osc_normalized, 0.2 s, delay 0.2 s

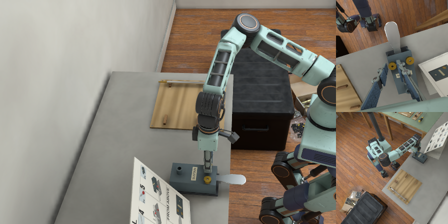R 375 320 910, 1 1 -100, -23 97 0, 31. Base. Camera 113 1065 1957, 33 -63 -71, -92 -39 -9

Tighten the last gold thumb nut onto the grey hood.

[0.000, -0.003, 0.000, 0.004, 0.002, 0.014, 0.76, 0.000, 0.000, 0.000]
